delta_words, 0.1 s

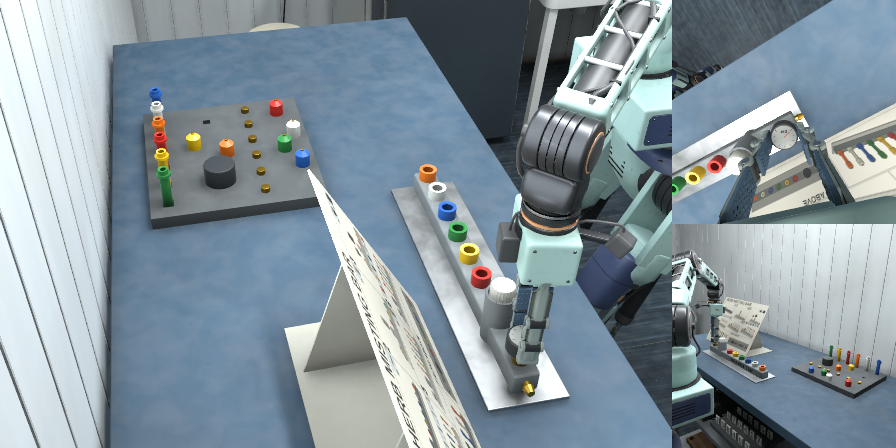R 231 745 716, 0 100 0, -3 0 -100, 42. Base. Camera 834, 0 62 78, 100 1 0

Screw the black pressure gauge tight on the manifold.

R up 1 cw 29 close 5 B500500500
